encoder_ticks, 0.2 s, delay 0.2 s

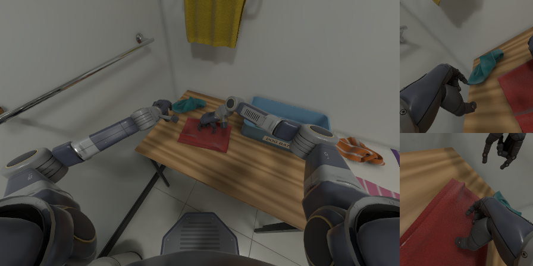R joints 23 70 -89 57 102 -53 -53, 581 -37 29, 0 2 -100, 26 97 2, 39, tips 15 9 124, 15 84 126, 6 43 74, -10 40 66, -22 40 59. L joints 49 69 -94 96 20 -47 60, 619 161 122, 37 -5 -93, -92 13 -37, 32, tips 15 -15 124, 15 -79 126, 6 -44 74, -10 -40 66, -22 -39 59. Torso joints 504. Base. Head 0 52. Camera 109 0 618, 61 0 -79, 0 -100 0
2313,2843,1038,2695,3210,1443,1450,39,15,9,124,15,84,126,6,43,74,-10,40,66,-22,40,59,2607,2828,976,3135,2276,1508,2731,32,15,-15,124,15,-79,126,6,-44,74,-10,-40,66,-22,-39,59,504,0,0,2048,2048,2640

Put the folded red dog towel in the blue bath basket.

2303,2828,1041,2675,3207,1450,1435,39,15,9,124,15,84,126,6,43,74,-10,40,66,-21,40,58,2606,2828,976,3133,2277,1509,2730,32,15,-15,124,15,-79,126,6,-44,74,-10,-40,66,-21,-39,59,504,0,0,2048,2048,2640
